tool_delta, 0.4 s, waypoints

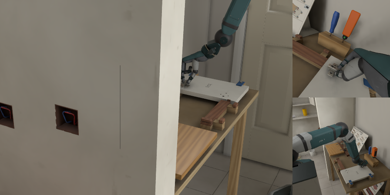R 187 768 1896, -19 95 -25, -87 -4 49, 0, tips 17 36 124, 17 58 126, 6 45 63. Base. Camera 825, 1 41 91, 100 -2 0

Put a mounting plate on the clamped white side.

R499500504500501500499t502514495i502487495m500500500 B500500500
